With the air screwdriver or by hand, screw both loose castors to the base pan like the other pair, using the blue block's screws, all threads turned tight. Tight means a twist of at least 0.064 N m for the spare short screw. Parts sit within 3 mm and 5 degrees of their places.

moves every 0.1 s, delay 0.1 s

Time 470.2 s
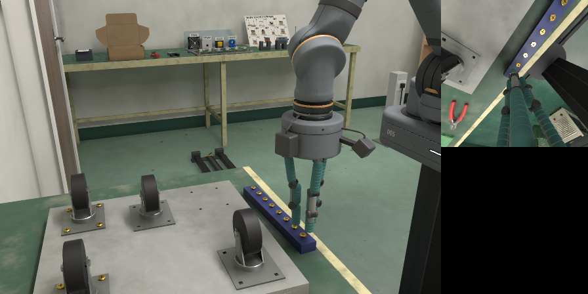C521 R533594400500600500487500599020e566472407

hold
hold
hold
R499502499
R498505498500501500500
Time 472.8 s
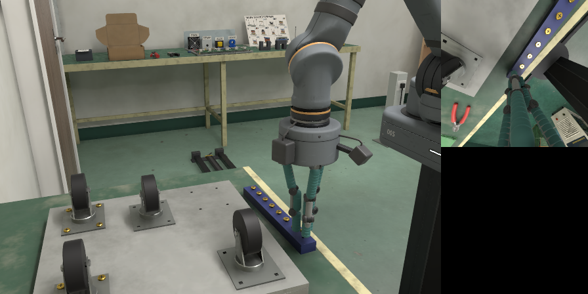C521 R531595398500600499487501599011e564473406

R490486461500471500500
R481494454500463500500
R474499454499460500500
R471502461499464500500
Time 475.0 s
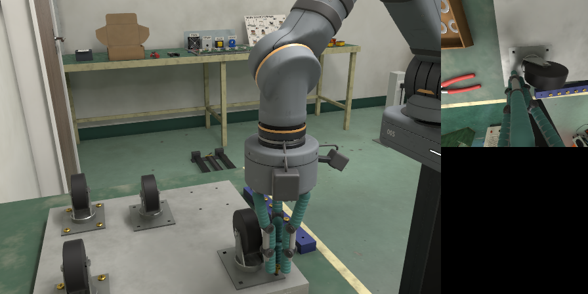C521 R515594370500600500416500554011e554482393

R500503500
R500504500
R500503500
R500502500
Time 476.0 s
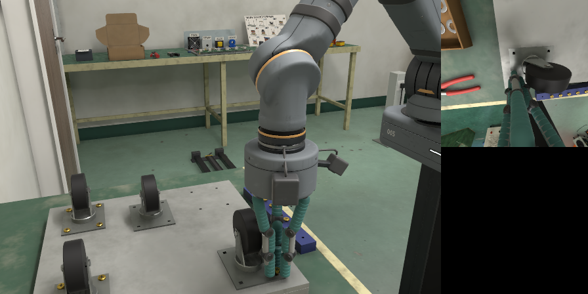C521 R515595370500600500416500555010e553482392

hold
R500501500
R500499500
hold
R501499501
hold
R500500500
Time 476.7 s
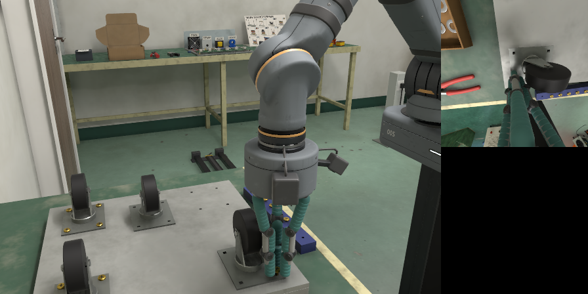C521 R515595370500600500416500554011e553482392

R500501500
R500502500
R500503500
hold
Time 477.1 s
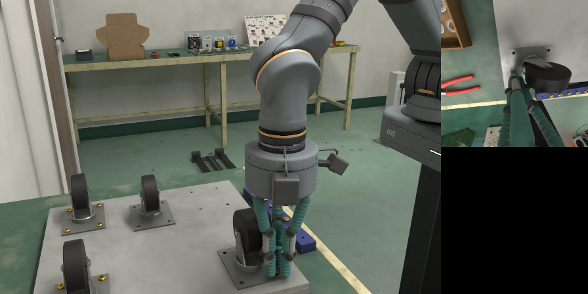C521 R515595370500600500416500554010e553482392

hold
R500501500
R500499500
hold
R499499500
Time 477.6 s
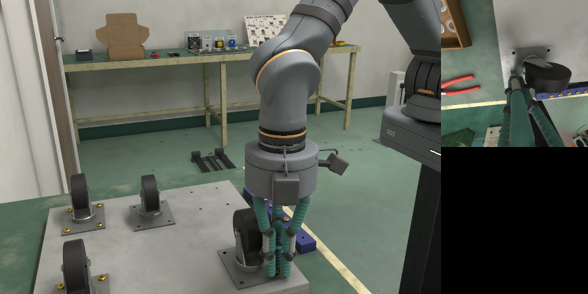C521 R515595370500600500416500554010e553482392

hold
hold
R500501500
R500502500
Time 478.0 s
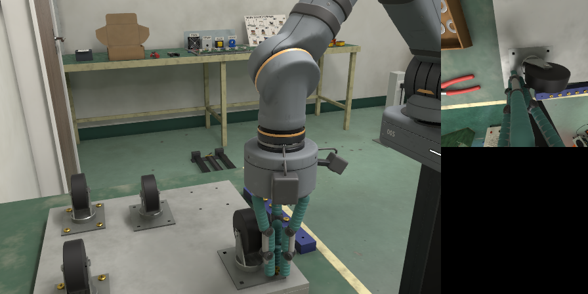C521 R515595370500600500416500554011e553482392

R500503500
R500503500
hold
hold
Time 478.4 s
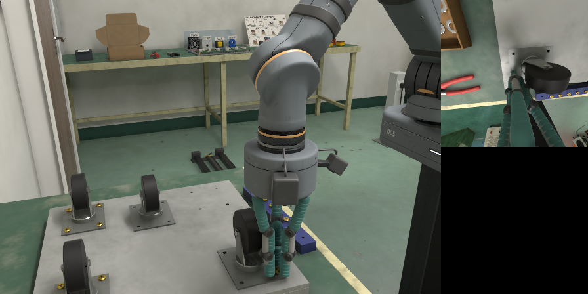C521 R515595370500600500416500555010e553482392

R500501500
R500499500
R501498500
hold
R501500499
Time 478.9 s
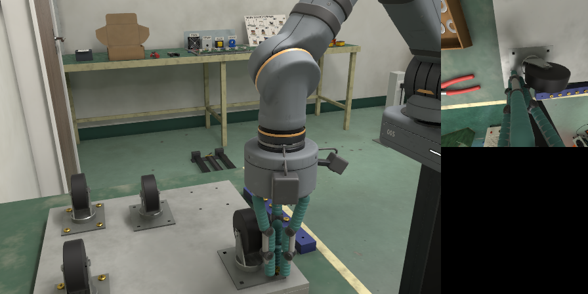C521 R515595370500600500416500554010e553482392

R500501499
R500502500
R500502500
R500502500
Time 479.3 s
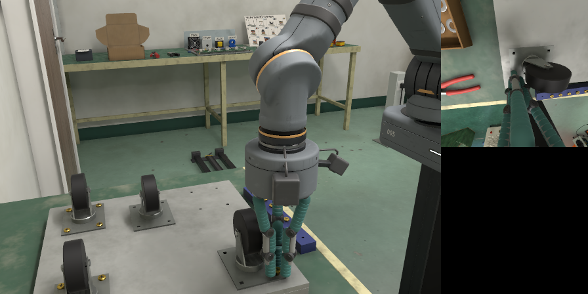C521 R515595370500600500416500554010e553482392

R500503500
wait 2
R500501500
R500499500
hold
R499499500
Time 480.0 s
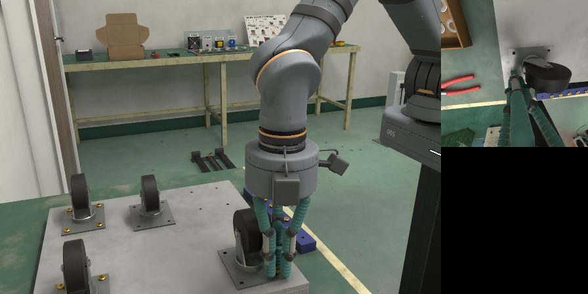C521 R515595370500600500416500554010e553482392

hold
hold
R500501500
R500502500
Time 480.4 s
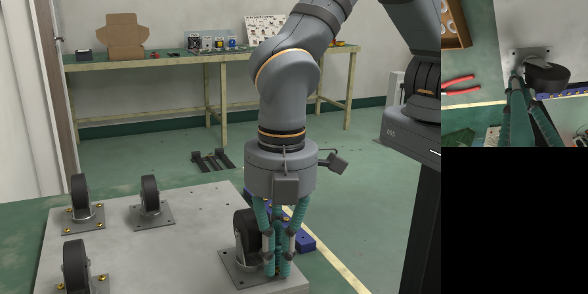C521 R515595370500600500416500554010e553482392

R500503500
R500503500
hold
hold
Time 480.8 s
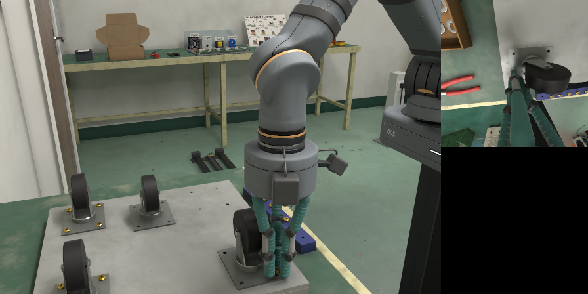C521 R515595370500600500416500555010e553482392

R500501500
R500499500
hold
R501499500
hold
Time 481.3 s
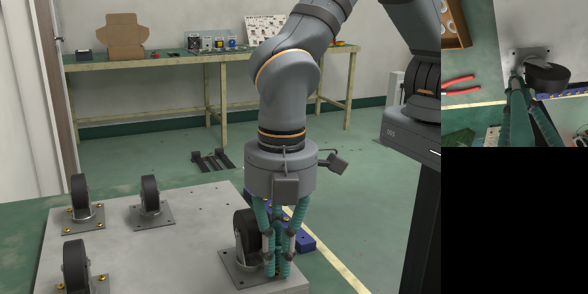C521 R515595370500600500416500554010e553482392

R500500500
R500501500
R500502500
R500503500
hold
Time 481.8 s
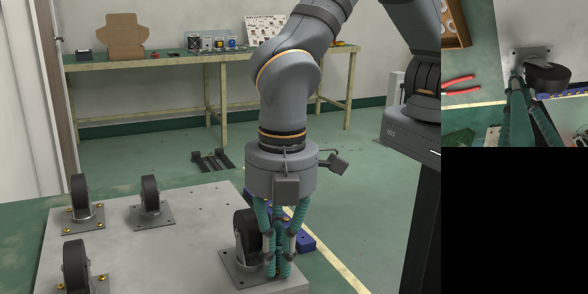C521 R515595370500600500416500555010e553482392

R500503500
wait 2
R500501500
R500499500
hold
R500499501
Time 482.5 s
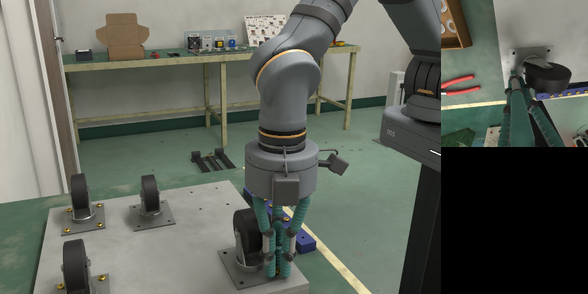C521 R515595370500600500416500554010e553482392

hold
hold
R500501500
R500502500
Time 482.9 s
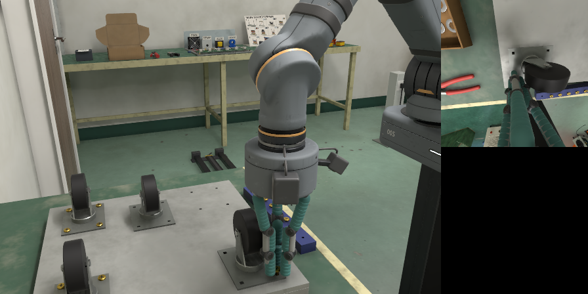C521 R515595370500600500416500554010e553482392

R500503500
hold
R500503500
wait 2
R500501500
R500499500
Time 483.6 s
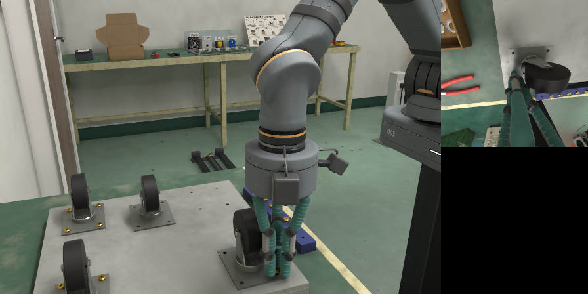C521 R515595370500600500416500555010e553482392

hold
R500499500
hold
hold
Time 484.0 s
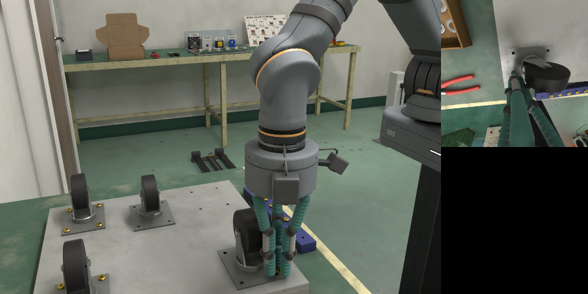C521 R515595370500600500416500554010e553482392

R500501499
R500502499
R500503500
hold
R500503500
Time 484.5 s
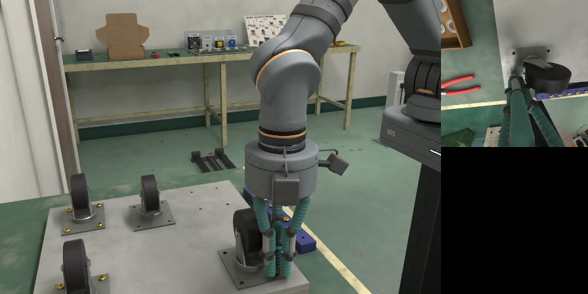C521 R515595370500600500416500554010e553482392

hold
hold
R500501500
R500499500
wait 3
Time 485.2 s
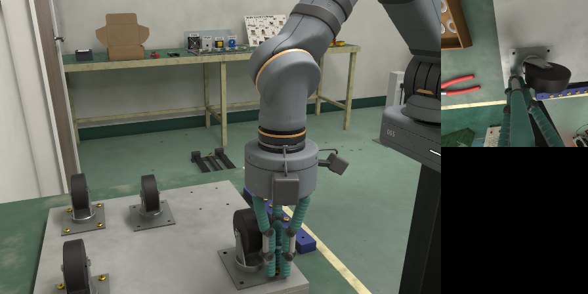C521 R515595370500600500416500554010e553482392

hold
R499501500
R500502500
R500502500
R500503500
hold
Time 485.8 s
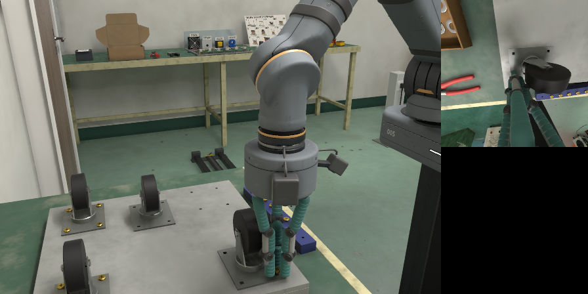C521 R515595370500600500416500554010e553482392

hold
R500498500
R500493500
R501491500
R501492499
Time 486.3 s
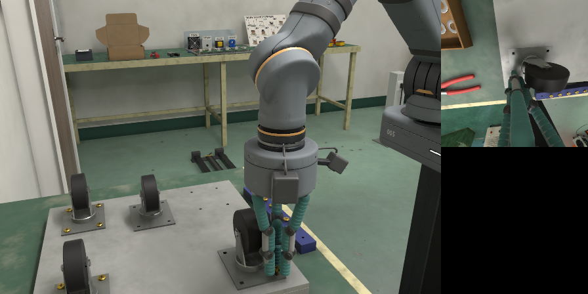C521 R515594370500600500416500554010e553482393

R500495498
hold
R500499500
hold
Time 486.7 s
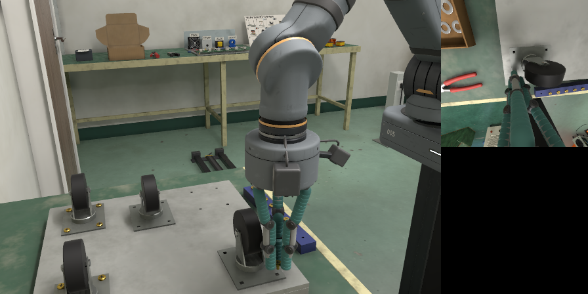C521 R515592369500600500416500554010e554481393

hold
hold
hold
R500503501
R500506502
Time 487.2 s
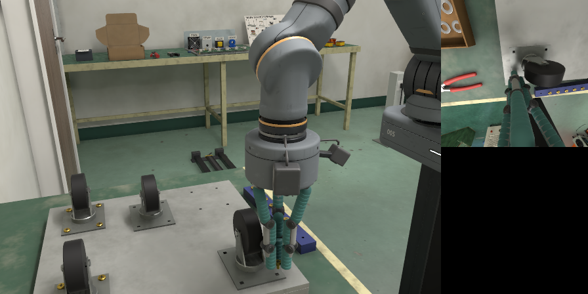C521 R515592369500600500416500554010e554481393

R500506501
R500505500
R500504500
R500504500
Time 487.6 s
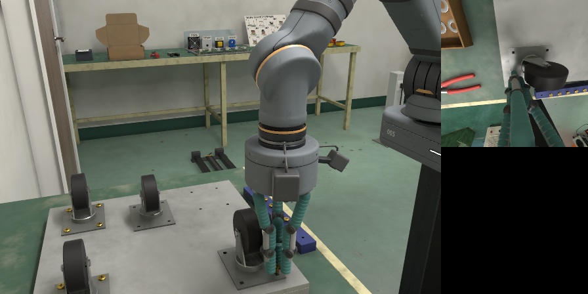C521 R515594370500600500416500555010e553481393

R500503500
R500503500
R500503500
R500503500
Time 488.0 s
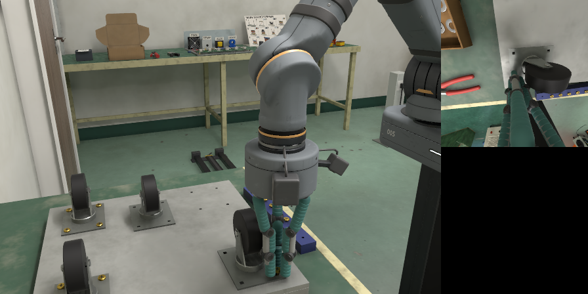C521 R515595370500600500416500555010e553482392

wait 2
R500501500
R500499500
R500498500
hold
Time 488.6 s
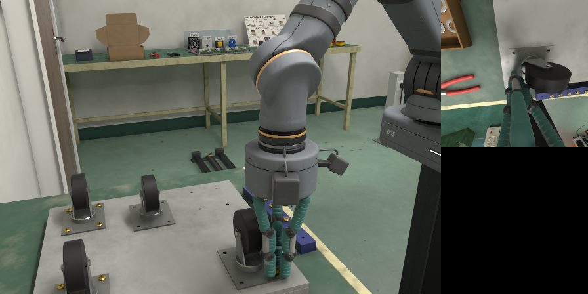C521 R515595370500600500416500555010e553482392

R499500500
hold
R500501500
R500502500
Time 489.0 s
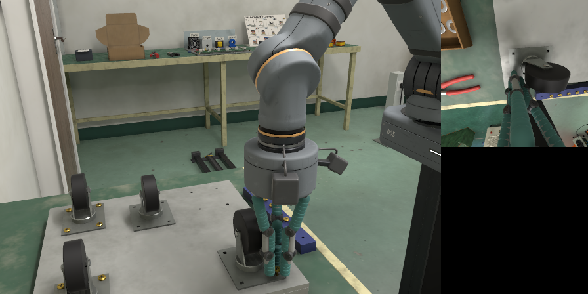C521 R515595370500600500416500554010e553482392

R500503500
hold
R500503500
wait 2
R500501500
R500499500
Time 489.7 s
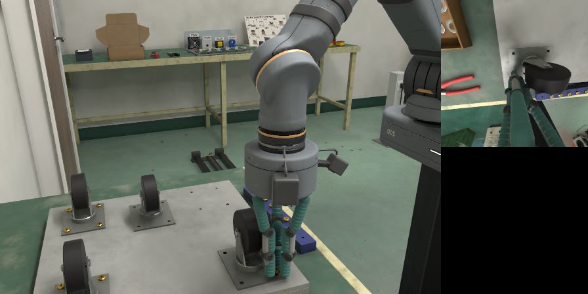C521 R515595370500600500416500555010e553482392

R500498500
hold
R499500501
hold
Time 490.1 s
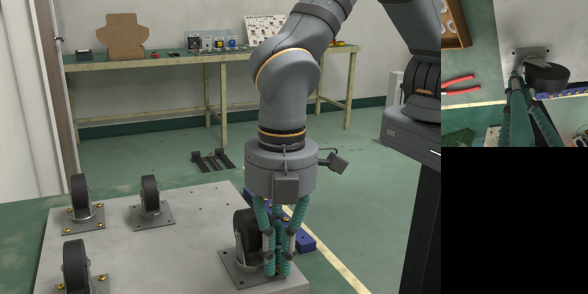C521 R515595370500600500416500554010e553482392

R499502500
R500502500
R500502500
R500503500
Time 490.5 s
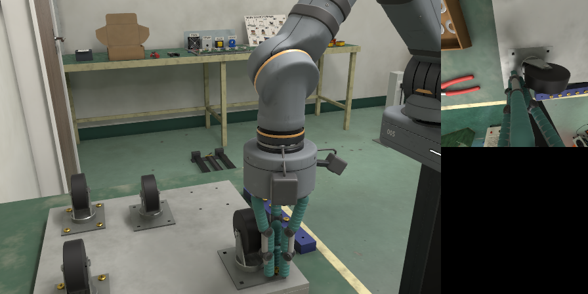C521 R515595370500600500416500554010e553482392

hold
hold
R500501500
R500499500
hold
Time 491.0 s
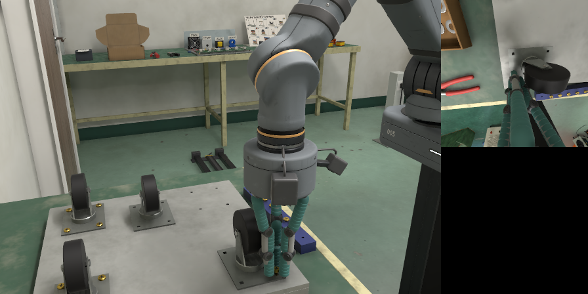C521 R515595370500600500416500555010e553482392

R500499499
hold
hold
R500501500
R500502500
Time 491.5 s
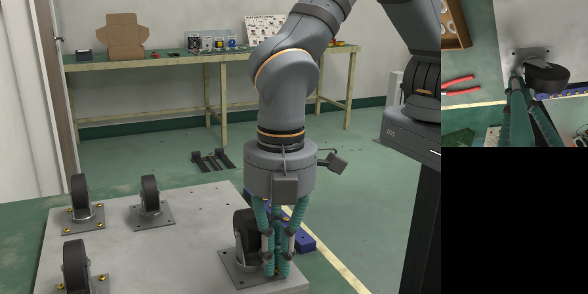C521 R515595370500600500416500554010e553482392

R500503500
R500503500
hold
hold
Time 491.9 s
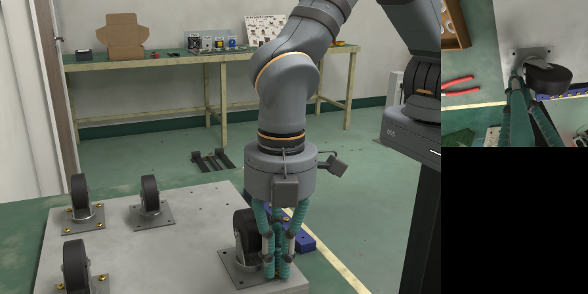C521 R515596370500600500416500554011e552483392

hold
R500500500500500500510
R500500500500500500505
hold
hold
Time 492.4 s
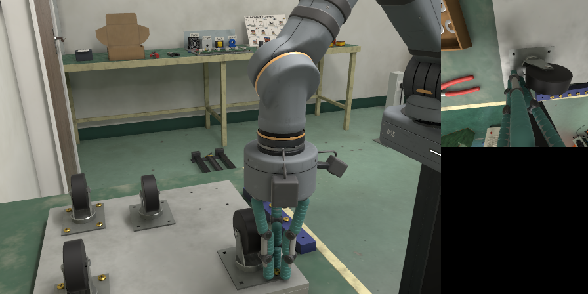C521 R515596370500600500416500555016e552483392

hold
R500497500
R501492501
R505484503500502500500
R513479506500506500504
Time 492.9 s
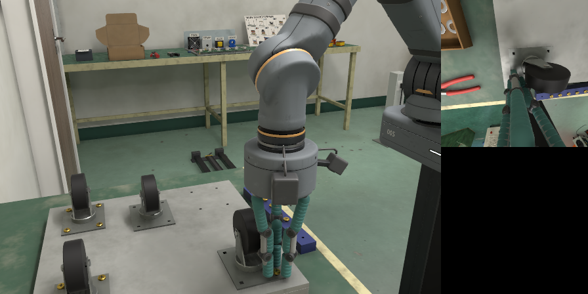C521 R515594370500600500416500554016e553482393

R526481511500513500500
R537487516500520499500e534482509
R542494520501524499500
R540499525501526500500
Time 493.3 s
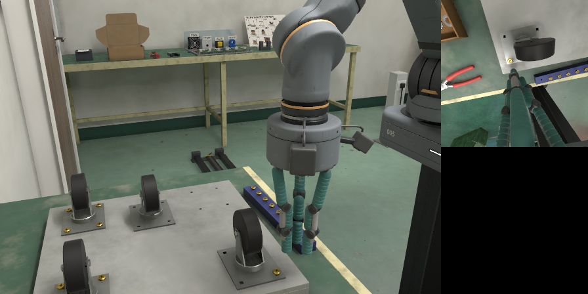C521 R523587373500600499425500566020e564474397

R524501533501526500500
R506502540501526499500
R491508545500526499500
R483515545500525499500
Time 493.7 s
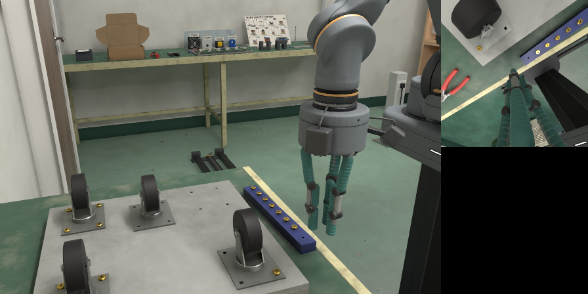C521 R536587388499600499460500592020e573469403

R483515537501520499500
R487513527501514499500
R493508514501508500500
R498505505
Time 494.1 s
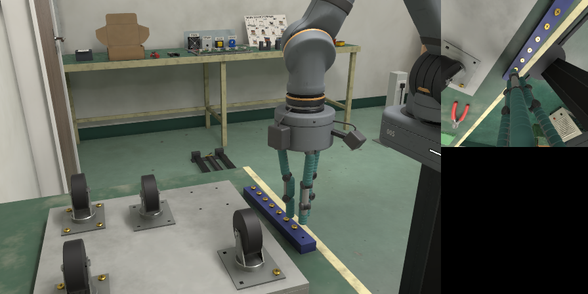C521 R530593405501600499490501599020e564471411

hold
R500501500
hold
hold
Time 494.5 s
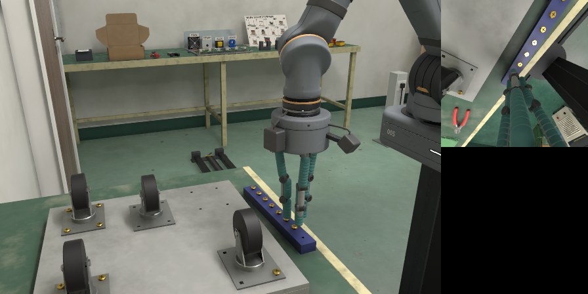C521 R529594406500600500492500600020e562472411

hold
R499504500500499500500
R499508500
R499510500500498500500
R499509500
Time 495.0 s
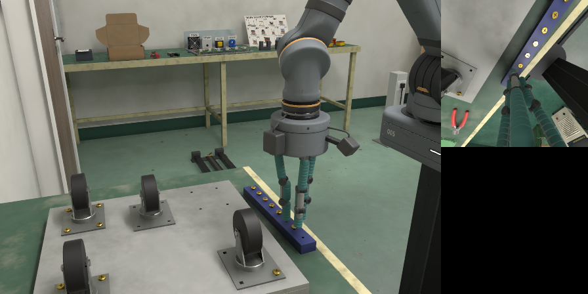C521 R529596406500600500491500600020e561473411

R499506500
R500504500
R500502500
hold
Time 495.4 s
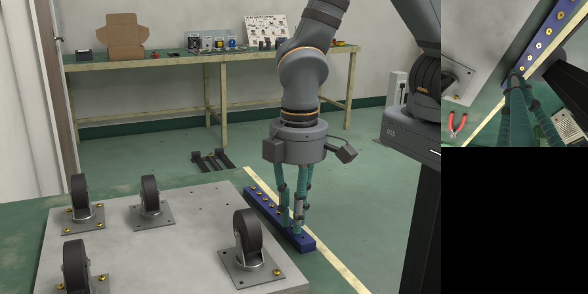C521 R529599406501600500490500600020e558474410

hold
R500500500500500501480
hold
hold
hold
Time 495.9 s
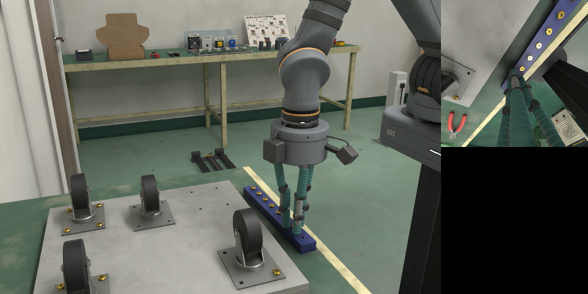C521 R529599406500600500490500600014e558474410

hold
hold
hold
hold
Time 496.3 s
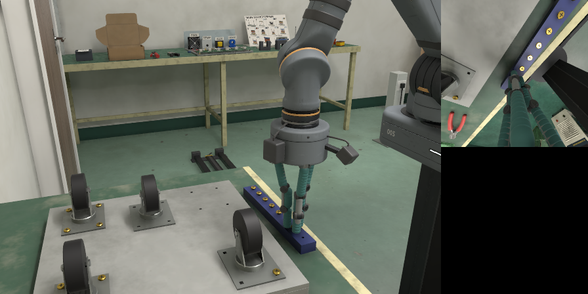C521 R529599406500600500490500600011e558474410

hold
hold
R500497500
R500493500
R500483500
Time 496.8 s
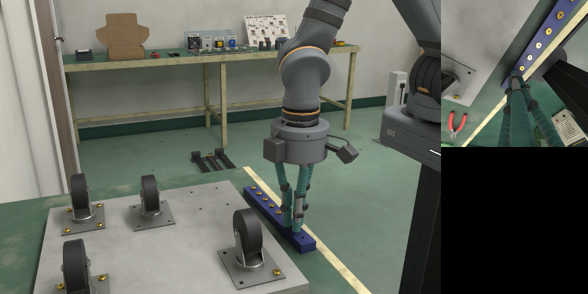C521 R529598406500600500490500600011e559474410

R499473500500501499500
R494464497500507499500
R487459493500515499500
R478459487500528498500
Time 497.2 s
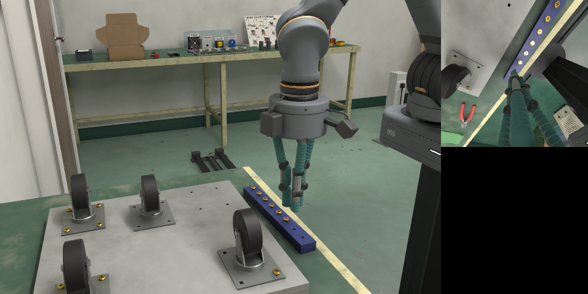C521 R527585405500600500497500600011e566469412

R469462482501540497500
R463470478501546497500
R461480477501549498500
R461491477502550498500
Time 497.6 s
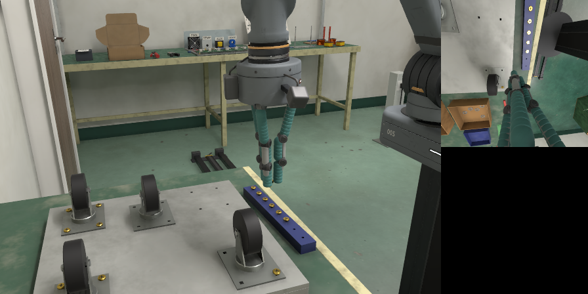C521 R513570397504600500554498584011e564470410

R461498477502550498500
R463504478502547498500
R468508480502542499500
R478517486502530500500
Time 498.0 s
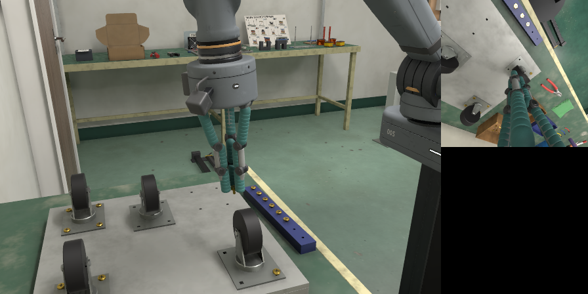C521 R499569389508600500594493535011e548480405

R489527491501518500500
R496534496500509500500
R501536498
R502531500
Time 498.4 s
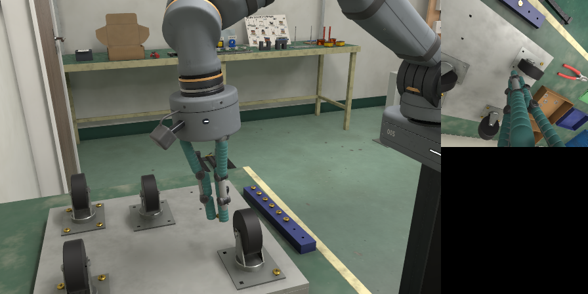C521 R493581385509600499600491504011e540489402

R502524500
R502516500e501508497
R501508500
R501503500
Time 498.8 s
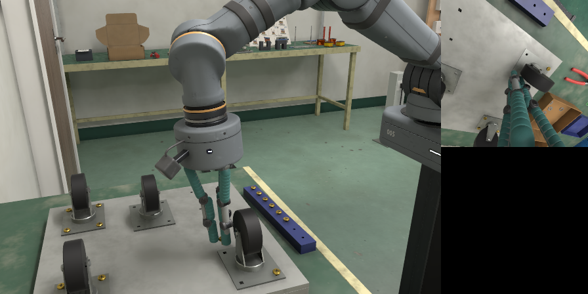C521 R494591385509600499600491503011e539493401

R500501500
hold
hold
R500500500
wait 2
R500503500
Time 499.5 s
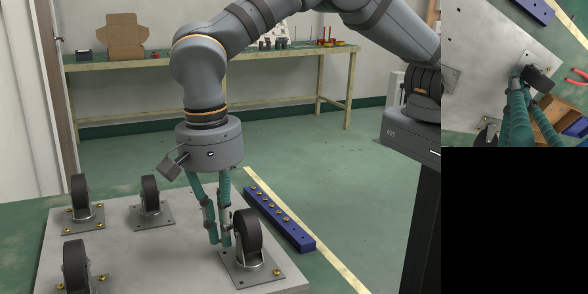C521 R494591385509600499600491504011e539493400

R501506499
R501507499
R501505500
R501504500
